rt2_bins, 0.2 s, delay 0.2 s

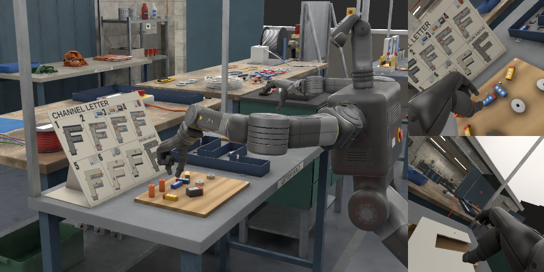R 489 -394 159, 60 -22 -77, 72 -26 64, 86, tips 15 -4 124, 21 98 125, 4 97 125, -12 98 122, -28 98 106. L 511 356 53, 5 -1 -100, -99 14 -5, 6, tips 15 -31 124, 15 -62 125, 6 -44 74, -10 -40 66, -21 -39 59. Base. Camera -293 1635 566, 46 -85 -25, -88 -48 1

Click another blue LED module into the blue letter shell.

0 128 128 128 128 128 128 25 128 128 128 128 128 128 128 128 128 128 128 128 128 128 128 127 127 120 128 127 136 220 128 132 128 128 124 128 128 128 128 128 128 128 128 128 128 128 128 128
